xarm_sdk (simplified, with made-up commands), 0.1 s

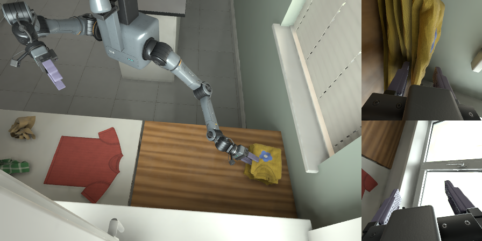R 575 121 1416, 33 82 -47, 17 44 88, 93. L 213 946 847, -10 95 -29, -3 29 96, 51. Base. Camera 904 759 2093, -49 -21 -84, -46 89 5
right.set_servo_cartesian([575.5, 121.1, 1415.5, 118.1, 0.4, 158.1])
right.set_gripper_position(840)
left.set_servo_cartesian([213.4, 945.6, 846.7, 107.0, 0.1, -174.2])
left.set_gripper_position(464)
base.move(0.0, 0.0, 0.0)

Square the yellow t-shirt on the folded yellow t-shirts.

right.set_servo_cartesian([575.5, 121.0, 1415.5, 118.1, 0.4, 158.1])
left.set_servo_cartesian([211.8, 952.5, 847.0, 107.0, 0.1, -174.2])
